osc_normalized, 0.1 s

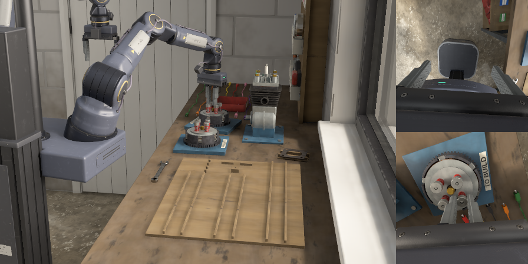R 633 -358 96, 0 0 -100, 24 97 0, 18. L 377 -20 291, 0 0 -100, 0 -100 0, 110. Base. Camera -1390 -1011 668, 90 31 -31, 33 -94 0

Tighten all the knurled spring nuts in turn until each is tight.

[0.000, 0.000, 0.000, 0.000, 0.000, 0.000, 0.41, 0.000, 0.000, 0.000, 0.000, 0.000, 0.000, -1.00, 0.000, 0.000, 0.000]
